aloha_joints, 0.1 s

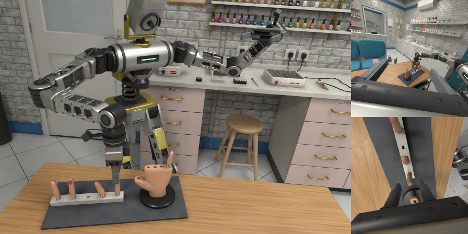R joints 75 57 -76 87 -98 90 146, 487 -342 112, 0 0 -100, -88 47 0, 45. L joints 65 52 -11 80 -50 86 -44, 469 277 498, 23 -97 -7, -97 -23 -7, 110. Torso joints 368. Base. Camera 1105 -602 651, -70 55 -45, 59 80 6
[1.136, 0.914, -0.200, 1.388, -0.864, 1.498, -0.759, 1.00, 1.310, 0.996, -1.331, 1.510, -1.715, 1.578, 2.553, 0.41, 0.368, 0.000, 0.000, 0.000]

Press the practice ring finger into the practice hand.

[1.136, 0.914, -0.200, 1.388, -0.864, 1.499, -0.759, 1.00, 1.259, 0.985, -1.346, 1.490, -1.740, 1.519, 2.547, 0.41, 0.368, 0.000, 0.000, 0.000]
